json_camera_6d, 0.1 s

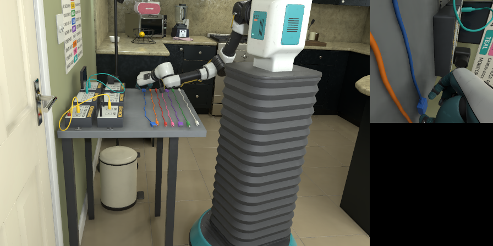R -229 -194 1856, -15 31 94, -99 0 -16, 17, tips 15 25 124, 15 70 125, 6 44 74, -10 41 66, -22 40 59. Base. Camera 1338, 6 -94 -34
{"arm": {"position": [-0.229, -0.194, 1.856], "rotation": [0.050, 0.951, -0.306, -0.988, 0.001, -0.157], "gripper": 0.017, "thumb": [0.015, 0.025, 0.124], "index": [0.015, 0.070, 0.125], "middle": [0.006, 0.044, 0.074], "ring": [-0.010, 0.041, 0.066], "little": [-0.022, 0.040, 0.059]}, "base": [0.000, 0.000, 0.000]}

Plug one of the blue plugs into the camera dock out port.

{"arm": {"position": [-0.230, -0.188, 1.858], "rotation": [0.050, 0.950, -0.307, -0.987, 0.000, -0.158], "gripper": 0.017, "thumb": [0.015, 0.025, 0.124], "index": [0.015, 0.069, 0.125], "middle": [0.006, 0.044, 0.074], "ring": [-0.010, 0.041, 0.066], "little": [-0.021, 0.040, 0.059]}, "base": [0.000, 0.000, 0.000]}
